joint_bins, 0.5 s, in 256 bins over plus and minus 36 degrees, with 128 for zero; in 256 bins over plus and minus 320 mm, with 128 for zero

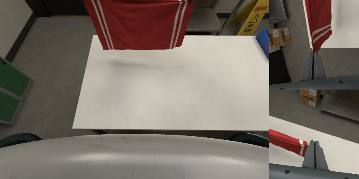R joints 97 48 -80 113 -109 82 -125, 691 -227 1186, 57 9 -82, 17 -99 0, 3. L joints 110 41 -97 104 84 -81 -27, 695 219 1186, 42 0 -91, -91 0 -42, 2. Torso joints 768. Base. Head 0 63. Camera 120 0 1472, 45 0 -89, 0 -100 0

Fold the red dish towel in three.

119 117 128 111 116 131 180 11 122 125 121 122 112 143 129 1 128 128 128 128 128 128
